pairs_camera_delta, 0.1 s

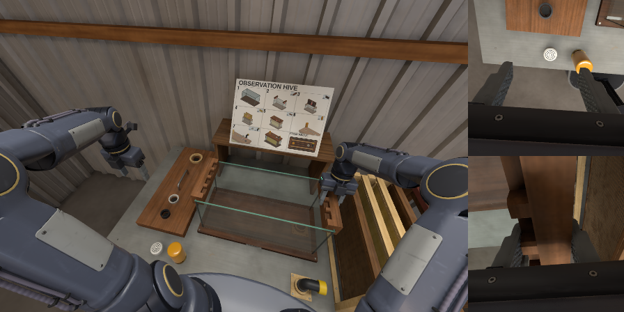R 367 182 692, -5 86 51, 97 16 -17, 47. L -347 64 628, -1 71 71, 97 17 -16, 74. Base. Camera 891, 0 -71 -71

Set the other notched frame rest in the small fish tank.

R: position x=+0 y=+4 z=+5 rotation rx=+0.2 ry=+0.2 rz=+0.2 grip=-10 | base forward=+0 left=+0 turn_left=+0.0
